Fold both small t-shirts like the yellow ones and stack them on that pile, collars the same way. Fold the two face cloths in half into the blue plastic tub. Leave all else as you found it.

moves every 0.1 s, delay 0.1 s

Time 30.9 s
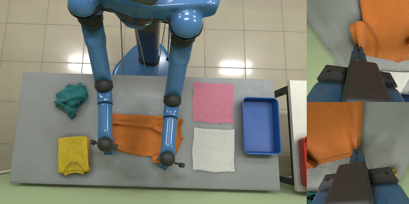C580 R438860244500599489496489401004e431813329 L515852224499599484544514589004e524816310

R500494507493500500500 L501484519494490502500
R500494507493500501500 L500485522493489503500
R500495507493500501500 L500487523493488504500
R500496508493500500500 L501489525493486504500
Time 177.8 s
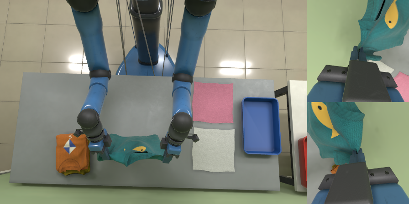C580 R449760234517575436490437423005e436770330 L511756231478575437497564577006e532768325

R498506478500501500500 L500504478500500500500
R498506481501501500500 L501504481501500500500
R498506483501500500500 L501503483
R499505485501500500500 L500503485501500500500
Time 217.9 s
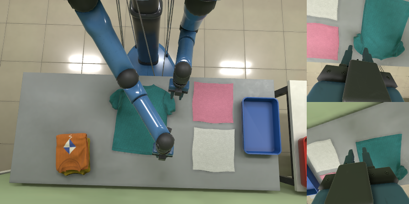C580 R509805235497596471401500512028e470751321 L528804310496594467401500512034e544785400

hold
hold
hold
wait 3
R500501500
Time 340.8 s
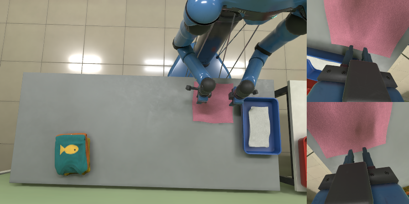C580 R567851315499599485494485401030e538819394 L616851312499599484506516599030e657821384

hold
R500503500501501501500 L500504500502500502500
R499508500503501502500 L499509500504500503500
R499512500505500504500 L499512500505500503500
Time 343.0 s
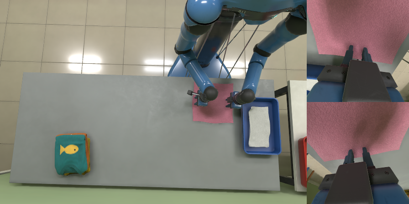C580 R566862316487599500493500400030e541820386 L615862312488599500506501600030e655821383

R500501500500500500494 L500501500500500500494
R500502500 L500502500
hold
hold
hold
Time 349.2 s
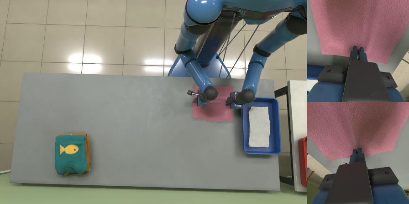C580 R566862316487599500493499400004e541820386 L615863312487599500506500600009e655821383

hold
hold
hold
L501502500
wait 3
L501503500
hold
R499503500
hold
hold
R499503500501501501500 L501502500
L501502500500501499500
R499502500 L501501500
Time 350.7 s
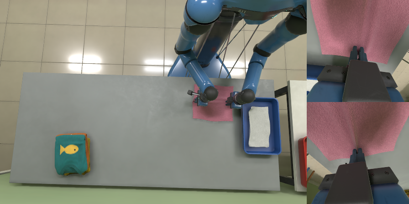C580 R566862316486599501493500400004e541820386 L615862312487599500506500600009e655821383

R499501500 L501500500
R499497500499500500500 L501496500499500500500
R499491499497499500500 L500490500497500500500
R499482499493499501500 L500482499493500500495
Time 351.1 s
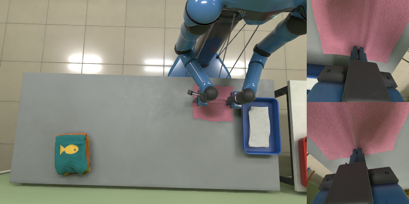C580 R566861316487599500493499400004e541820386 L615861312487599499507502600007e655821383

R499473498490499502500 L500473498490499501500
R499467494487499501500 L500467495487498501500
R499464489484498501500 L500464492484498500500
R499465485484497501500 L500465488484497500500
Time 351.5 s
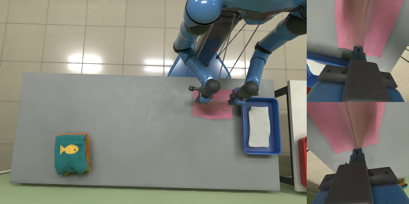C580 R566848313486597483495482402004e539820389 L615848311487597482505519598004e657820386

R500467481486497501500 L500467485486497500500
R500471476487496501500 L500471481488497500500
R500475472489496501500 L501475477489497500500
R500478470491497500500 L501478475491496500500
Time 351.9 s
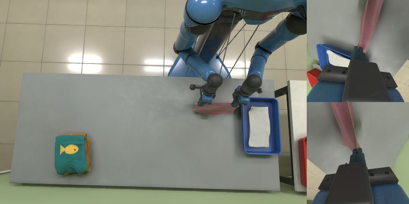C580 R566835304486592462501462408004e539820388 L614834303487592462501539592003e658821386

R501482472492497500500 L501482476493496500500
R500490483495498500500 L501490485495498500500
R500496495
hold
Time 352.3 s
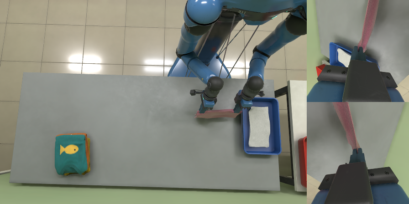C580 R566828295488588454503454411004e543821381 L615828295489588453497547588003e654821380

hold
hold
hold
hold
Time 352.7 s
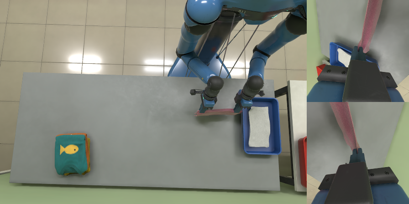C580 R566828295488588454503454411004e543821381 L615828296489588453497547588003e655821381

hold
hold
hold
hold
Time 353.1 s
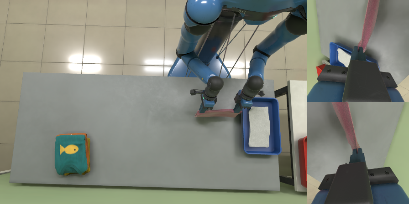C580 R566828295488588454503454411004e543821381 L615828295489588453497547588003e655821381

hold
hold
hold
hold
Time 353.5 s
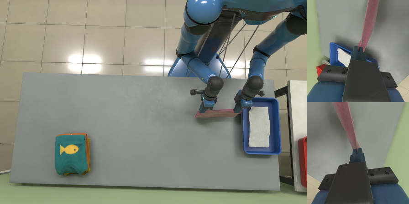C580 R566828295488588454503454411004e543821381 L615828295489588453497547588003e655821381

hold
hold
hold
hold
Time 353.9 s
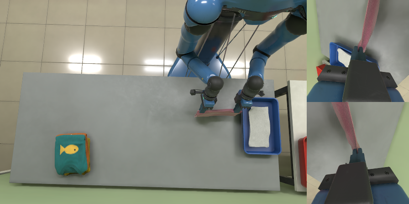C580 R566828295488588454503454411004e543821381 L615828295489588453497547588003e655821381

hold
hold
hold
hold
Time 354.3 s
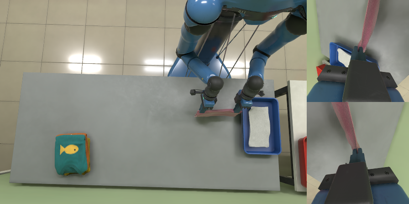C580 R566828295488588454503454411004e543821381 L615828295489588453497547588003e655821381

hold
hold
hold
hold
hold
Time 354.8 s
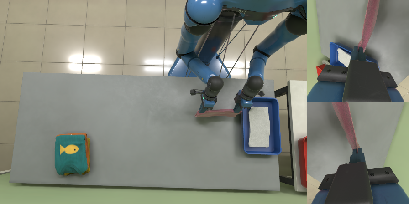C580 R566828295488588454503454411004e543821381 L615828295489588453497547588003e655821381

hold
R500496495498499500500 L500495496499499500500
R500492489496497500500 L500490493498497501500
R501489486496496500500 L501489491497496501500
R501488485496497500500 L501489491496497500500
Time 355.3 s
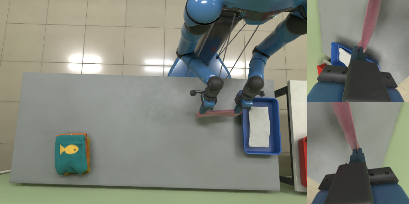C580 R566827293489587452505452413004e544821380 L615826294489587452495548588003e654821379

R502489485496496500500 L502489491496497500500
R504489484495495500500 L503489491496496501500
R505488484495495500500 L504488491496495501500
R505488483496494499500 L504488491496494500500
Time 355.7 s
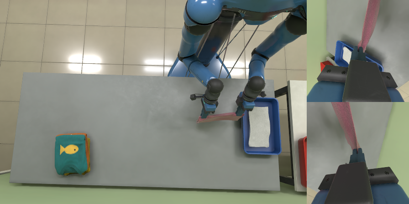C580 R567822286493584446510447416004e546821376 L615822290491584447490553584003e652821376

R506490482497494499500 L505490492496493500500
R508492481498493500500 L506493493497493501500
R510494481498492500500 L507495494498493501500
R511496481499491500500 L508496495499492501500
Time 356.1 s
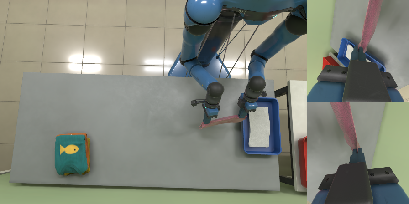C580 R570817278499582442518443420004e549820369 L618817286496581442481557580003e651821374

R514497480500490500500 L510496496499490502500
R518497478500488500500 L513497496499488502500
R523497476499486500500 L516498497499487502500
R527497476499485500500 L518498498499486502500
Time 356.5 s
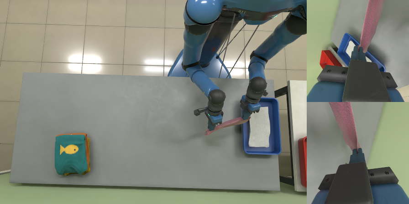C580 R578816267509581442532443424004e552819358 L623816284504580440466557575003e650821372

R531498477499484501500 L519498500499485502500
R534498477499483501500 L520498501499484502500
R536498479499483500500 L520499503498483502500
R538498482500483500500 L520499504498483502500
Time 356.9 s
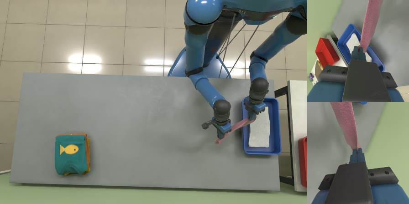C580 R590815258520581445548443433004e556816350 L630815284513580441450557566003e650821372

R539498485499484501500 L520499506498484502500
R539499488499484501500 L521499507498485502500
R541499491498483501500 L521499508498485502500
R544498492498483501500 L521499508497484502500
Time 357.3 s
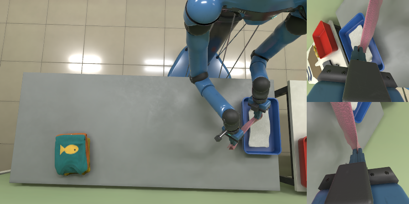C580 R607815250532581451563443448004e561811340 L639815286525578443434557549003e651821374

R546499493497484501500 L521499508497483501500
R547499494496484501500 L522499508497483501500
R548499495496484501500 L523499507497484500500
R548499496496485500500 L524499506497485500500
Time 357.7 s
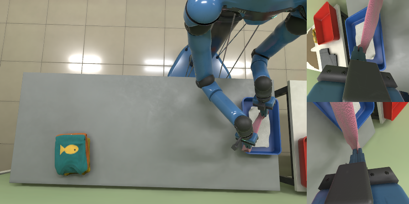C580 R627814247542580457575443467004e569806334 L649814289537577447423557529003e652821376

R547499498496487500500 L525499506498487500500
R546499499496488500500 L525499505498488500500
R544499500496490500500 L527500504499489499500
R543500501496492500500 L528500504500491499500
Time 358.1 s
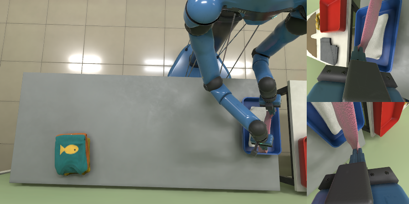C580 R648814245550578463581442486004e578800328 L660814292547575453419557510003e653821377

R543500502497493499500 L530500504500492499500
R543500503497494499500 L531500505500492498500
R542500504496494498500 L531500506500493498500
R540500505496494498500 L530500506501494498500
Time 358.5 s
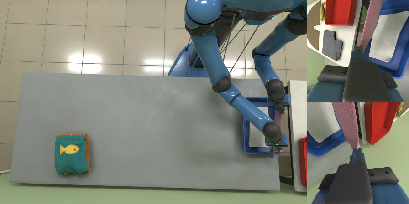C580 R667814246554576465581442498004e587792326 L673814293554574460419558500003e653821378

R537500505497496498500 L528500505501494498500
R533500505498497498500 L526500505501495498500
R527500504498498498500 L523500504501496498500
R522501504498498498500 L520501504501497498500
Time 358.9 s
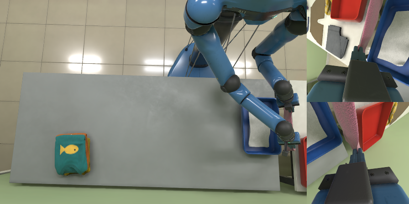C580 R684815248559574466579439506004e595785325 L686815296558574466420560494003e653821379

R518503503498499498500 L517503504502498498500
R516505503498500498500 L515506503503499497500
R513509503498500498500 L513508502503498497500
R510511502 L511510503503498498500
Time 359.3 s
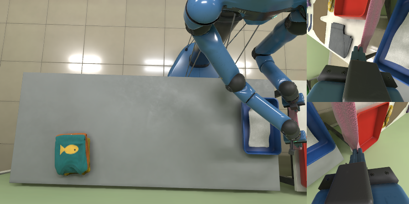C580 R692816249561571465578438508004e599782325 L694816297562573470423563494003e653821379

R507511501499500499500 L507511502504498499500
R504510501 L504511501504498499500
R501511501500500499500 L501511501503499499500
R500511500 L500511501503499500500
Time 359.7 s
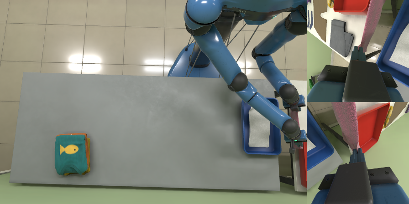C580 R696821250562570464577437509004e601780326 L698821298564573476424565495003e653821379

R499511500 L499511501503499500500
R500511500 L500511500502499500500
R500511500 L500511500502499500500
R500509500 L500509501502499500500
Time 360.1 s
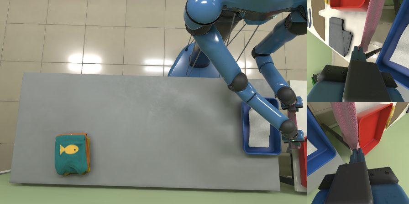C580 R696827250562570464576436509004e601780325 L698827298564574479424565497003e653821380

R500505500 L499505501
hold
L500500500
hold
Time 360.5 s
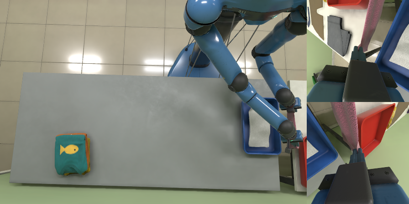C580 R696829250562570464576436509004e601779325 L698829298565574481424565497003e653821380

hold
hold
hold
hold
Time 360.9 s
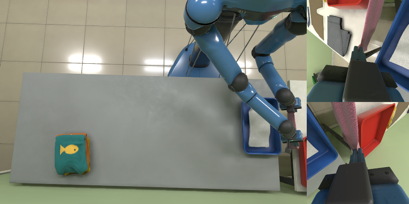C580 R696829250562570464576436509004e601779325 L698829298564574481424565497003e653821380

hold
hold
R496502500 L496502501501500501500
R492505500500499501500 L492505501
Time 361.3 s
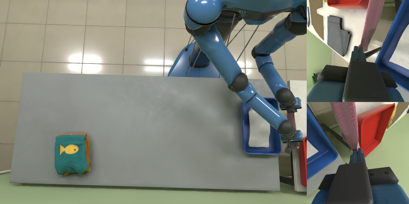C580 R696829250562570464576436509004e601779325 L698829298564574481424565497003e653821380

R489506499501499502500 L489506500500500502500
R487506499501500502500 L487506501500500502500
R486507500501500502500 L486507501500500502500
R485508500501500502500 L485508501500500503500
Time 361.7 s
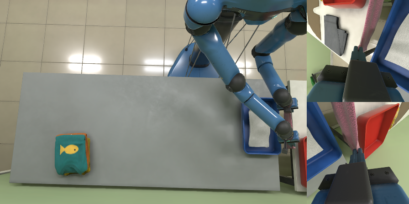C580 R691832250561572466578438508004e599783326 L694832298562576481423563498003e653821381

R484508500502500502500 L484508501501500503500
R483508500502499502500 L483508501501500502500
R481508501502499502500 L481508501500500502500
R480508501502500503500 L480508501500500503500
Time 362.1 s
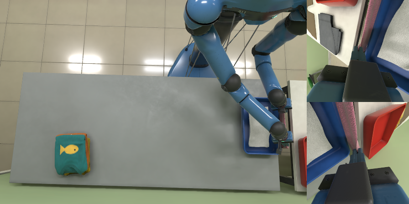C580 R684836250559574468580440507004e595787326 L687836298560578482420561498003e653821382

R479509501502500503500 L480509502500500503500
R479509501503499502500 L479509502500500503500
R479510500503499502500 L478510501501500503500
R479510500503499503500 L478510501501500503500
